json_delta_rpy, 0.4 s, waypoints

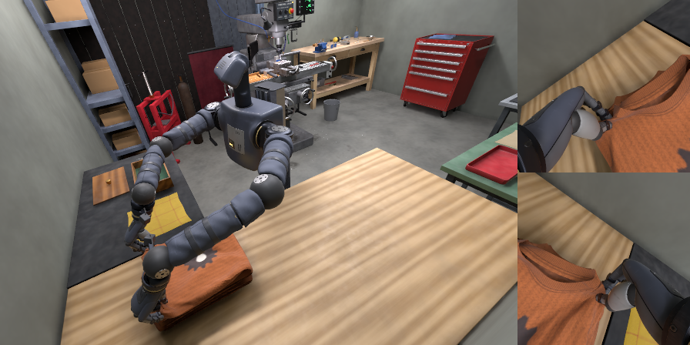R 634 112 898, -17 16 -97, 96 -21 -20, 0, tips 14 36 125, 19 51 126, 4 51 125, -13 47 122, -28 49 109. L 679 325 898, -22 -7 -97, -96 21 20, 0, tips 16 -36 124, 22 -50 126, 9 -52 126, -13 -48 122, -28 -49 110. Base. Camera 622 798 1576, -49 -64 -59, -75 66 -10

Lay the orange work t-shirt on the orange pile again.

{"right": {"position": {"x": 4.3, "y": 0.0, "z": -12.7}, "rotation": {"roll": 1.0, "pitch": 4.0, "yaw": 0.1}, "thumb": {"thumb_x": 3.1, "thumb_y": 21.7, "thumb_z": -8.1}, "index": {"index_x": 0.3, "index_y": -14.5, "index_z": -5.8}, "middle": {"middle_x": 0.3, "middle_y": -5.2, "middle_z": -2.5}, "ring": {"ring_x": 0.3, "ring_y": 1.0, "ring_z": -0.7}, "little": {"little_x": 0.0, "little_y": 0.5, "little_z": 0.5}}, "left": {"position": {"x": 3.5, "y": -1.3, "z": -11.2}, "rotation": {"roll": 0.8, "pitch": 4.4, "yaw": 0.1}, "thumb": {"thumb_x": 5.7, "thumb_y": -42.1, "thumb_z": -23.5}, "index": {"index_x": -3.8, "index_y": 24.8, "index_z": -12.9}, "middle": {"middle_x": -4.1, "middle_y": 13.1, "middle_z": -7.6}, "ring": {"ring_x": 0.5, "ring_y": 0.9, "ring_z": -1.2}, "little": {"little_x": 0.1, "little_y": 0.1, "little_z": 0.0}}, "base": {"forward": 0.2, "left": 0.0, "turn_left": 0.0}}
